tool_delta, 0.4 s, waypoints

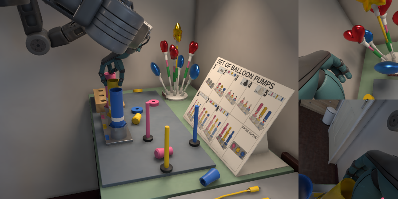R -141 319 937, 0 100 -1, -96 0 26, 39, tips 15 19 125, 24 72 126, 6 73 126, -10 41 58. L -84 270 1288, 0 100 -1, -63 -1 -78, 56, tips 15 -11 125, 23 -82 126, 6 -83 125, -10 -40 66. Base. Camera 1285, 0 38 92, 100 1 0

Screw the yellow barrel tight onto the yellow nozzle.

R500500502498499598485t503519496i499490498m500492497r500501499 L501501499500500500501t500500500i500500500m500500500r500500500 B501500500
